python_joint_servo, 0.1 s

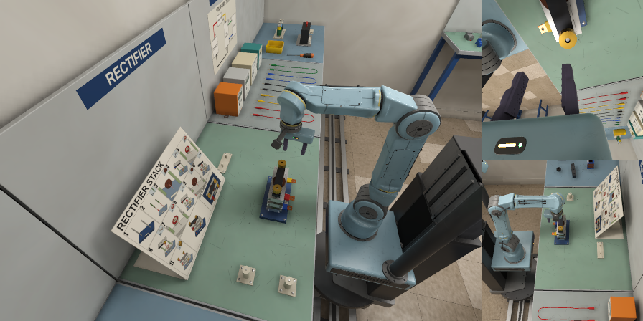R joints 20 -1 21 93 -33 106 66, 418 12 1108, 0 0 -100, 99 -14 0, 50. Torso joints 359. Base. Camera 414 634 1684, 18 -66 -73, -97 -24 -3
arm.servo_j([0.348, -0.016, 0.374, 1.631, -0.576, 1.848, 1.153])
arm.gripper.move(0.050)
torso.move(0.359)
base.move(0.000, 0.000, 0.000)

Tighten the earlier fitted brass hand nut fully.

arm.servo_j([0.354, -0.063, 0.360, 1.601, -0.613, 1.955, 1.081])
